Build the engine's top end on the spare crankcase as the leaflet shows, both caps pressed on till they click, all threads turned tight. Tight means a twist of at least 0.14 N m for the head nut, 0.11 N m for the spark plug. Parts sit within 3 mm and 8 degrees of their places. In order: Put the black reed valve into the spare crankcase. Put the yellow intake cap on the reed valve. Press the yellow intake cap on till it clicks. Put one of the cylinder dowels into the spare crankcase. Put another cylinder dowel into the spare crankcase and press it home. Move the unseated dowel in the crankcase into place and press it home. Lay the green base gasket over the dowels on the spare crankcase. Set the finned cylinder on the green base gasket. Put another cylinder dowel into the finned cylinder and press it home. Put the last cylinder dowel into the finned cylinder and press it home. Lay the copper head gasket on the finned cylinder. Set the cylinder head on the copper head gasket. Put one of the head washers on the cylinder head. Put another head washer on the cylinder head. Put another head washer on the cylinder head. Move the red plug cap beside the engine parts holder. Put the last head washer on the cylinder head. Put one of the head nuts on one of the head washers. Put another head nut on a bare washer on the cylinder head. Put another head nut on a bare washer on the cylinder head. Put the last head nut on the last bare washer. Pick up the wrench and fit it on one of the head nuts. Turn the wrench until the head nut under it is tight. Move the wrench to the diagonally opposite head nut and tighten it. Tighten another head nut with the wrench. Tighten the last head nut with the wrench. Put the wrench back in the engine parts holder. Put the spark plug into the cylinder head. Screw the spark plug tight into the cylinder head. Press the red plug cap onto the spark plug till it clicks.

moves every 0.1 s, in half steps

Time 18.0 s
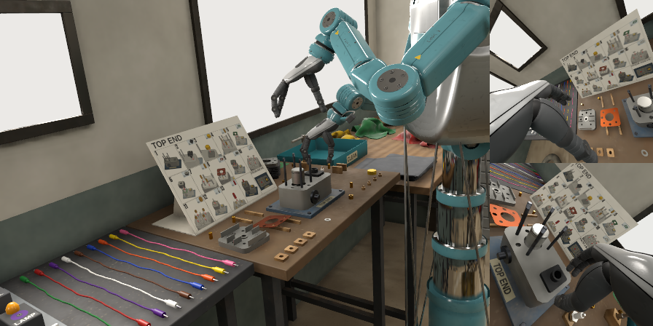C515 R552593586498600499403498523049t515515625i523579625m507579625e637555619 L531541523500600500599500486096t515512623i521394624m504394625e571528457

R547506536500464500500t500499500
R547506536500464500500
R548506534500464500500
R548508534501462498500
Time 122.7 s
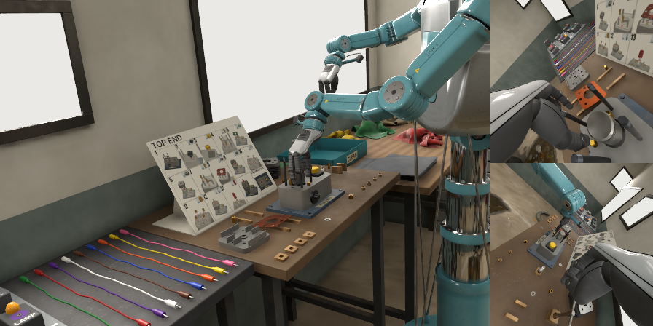C515 R572555637500600500431500427000t515547617i522548624m506545622e650500690 L532594549500600500562500579038t516489625i515416626m507456574e594539512

Rt502515490i499489495m498491494 L498484499
Rt500509494i500492497m498494497
Rt498502497i500496499m498498499
Rt497494501i499503501m499501501
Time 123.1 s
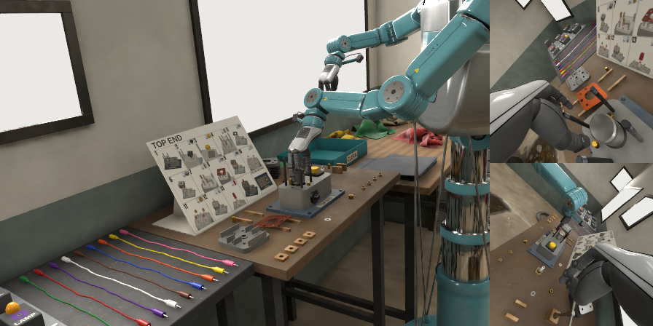C515 R572555637500600500431500427000t515547615i526547624m504544622e650500690 L532592549500600500562500579039t515490625i515416626m507456574e594539512

Rt498486504i501506502m502506504
Rt497485505i501506502m501507504 L500508500
Rm501506503 L501520498
Rt500505499i498496498m500497498 L501528498
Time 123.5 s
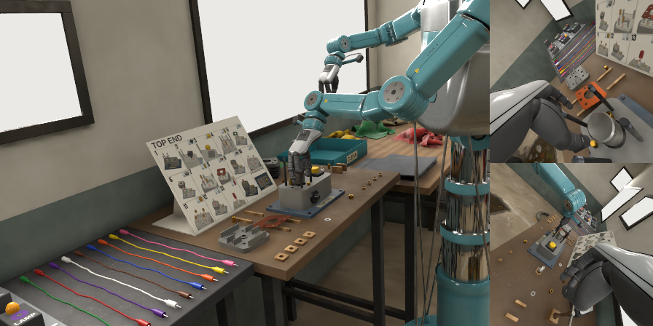C515 R572555637500600500431500427004t513533620i526553627m505551626e650500690 L532595549500600500562500579039t515490625i515416626m507456574e594539512

Rt504529488i494484493m499485491 L499528497
Rt508543475i492476487m498478484 L498522499
L500518500e496494500
Rt504528482i495488493m497484489 L502514501e493494497
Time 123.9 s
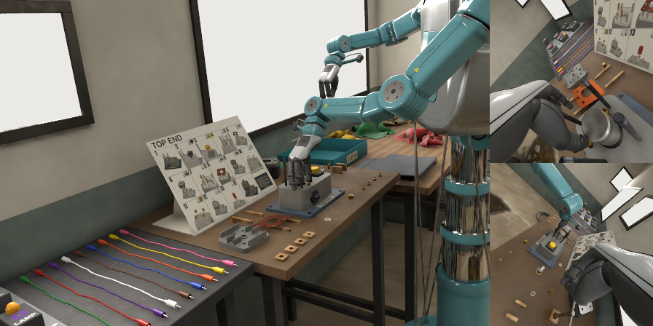C515 R572555637499600500431500427000t514545618i522545623m506546623e650500690 L531598549500600500562500579039t514490624i515416626m507456574e594539513

Rt503522486i498490495m497488492 L504516500t501501500e495496498
Rt502515490i500493497m498491494 L506518501
Rt501509494i503494498m497495497 L510518502t502502500
Rt500502497i505499500m497498499 L513516501
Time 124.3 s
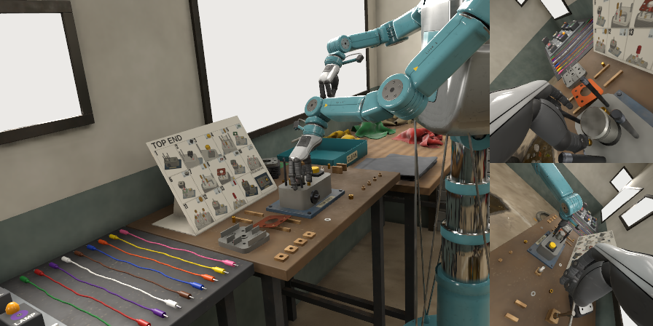C515 R572555637499600500431500427000t515544617i525545624m504547623e650500690 L532599549500600502562499579037t514488624i515416626m507456574e593538512

Rt498494501i501505502m498502502 L514516502
Rt498487503i501508503m501505504 L513516501t501505501
Rt498489503m501505503 Lt501507501
Rt500504499i499497499m500497498 Lt500509501
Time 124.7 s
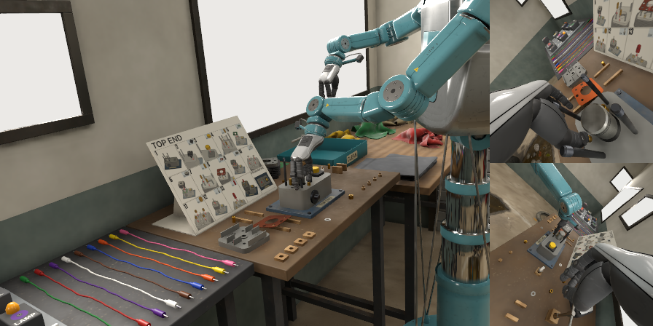C515 R572555637500600500431500427004t512533619i526553627m505551626e650500690 L533599550500600502562499579034t516485624i515416626m507456574e594539512

Rt504528489i495484493m499486491 Lt499510501
Rt508543476i492476487m498478484 Lt499511501
Rt507535478i493483490 Lt499506500
Rt505528482i496490494m495485489 L500500500t500501500
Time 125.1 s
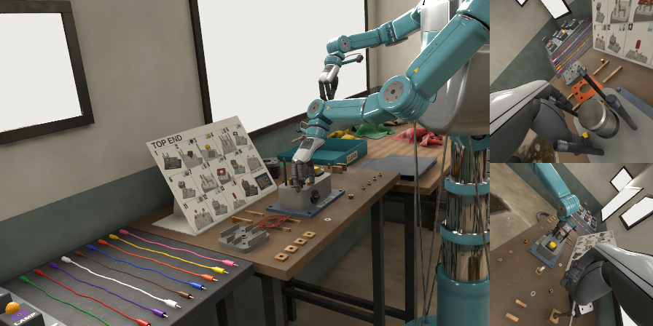C515 R572555637500600500431500427000t514544618i522543623m507547623e650500690 L534601549500600500562499579045t515496625i515416626m507456574e594539512

Rt504521487i498492496m496488493 L496490498t500496500
Rt503515491i501494498m497491495 L493482497t500495500
Rt503508495i504496499m496494497 L491474496t500495500
Rt502501498i505501501m496499500 L491472496
